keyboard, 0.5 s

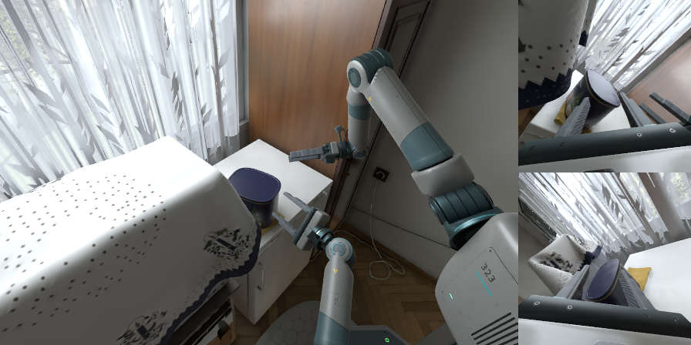R 146 628 791, -99 14 -8, 6 76 65, 72. L 95 676 582, -56 17 81, 45 -76 47, 71. Camera 1731, 2 67 74, 100 -2 0

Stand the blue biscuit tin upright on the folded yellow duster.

esc
